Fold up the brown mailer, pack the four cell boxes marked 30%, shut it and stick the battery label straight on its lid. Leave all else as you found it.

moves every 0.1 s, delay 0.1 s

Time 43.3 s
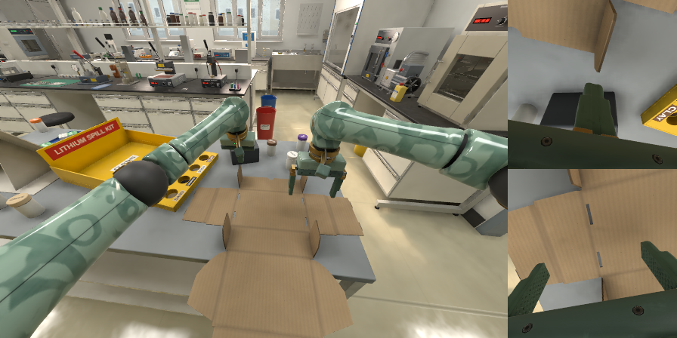C539 R543594336499600493400500510110e596540290 L487601382502597525400500509000e446559309 E506539

R498546497 L500509499
R500535498
R500519499 L500498499
R500511500 L499493496
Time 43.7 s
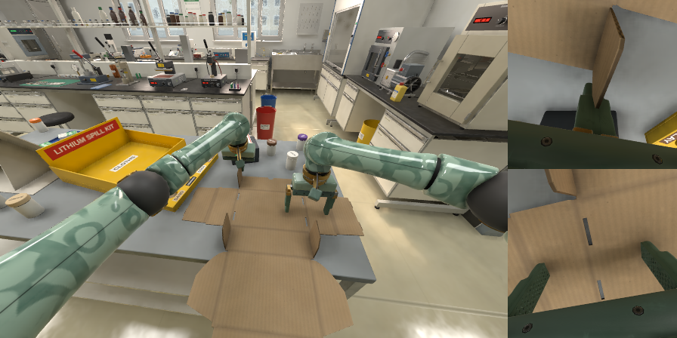C539 R543611334499600491400500509110e595549290 L487609382502597526400499509000e445563308 E506539

R500512499500500498500 L499489493
R500513499 L499489494499500500500
L499489495
R500513499 L499488493498500500500
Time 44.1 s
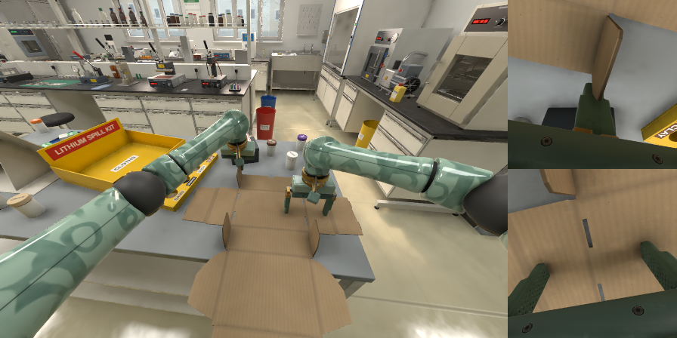C539 R543612335500600493400500509110e595550291 L487605380502597526400500509000e443563309 E506539

L499488491496500500500
L499488490495500501500
L499489487495500501500
L499490484495501500500
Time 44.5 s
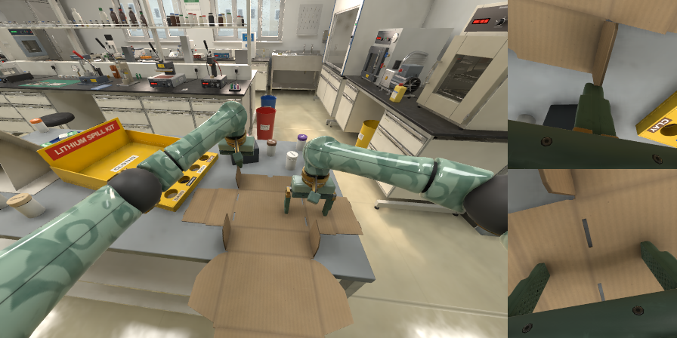C539 R542612335500600493400500508110e595550291 L487599376502597522400500509000e441562309 E506539

L499492482494501500500
L498496481492500501500
L498501481490500501500
L498504480489500501500
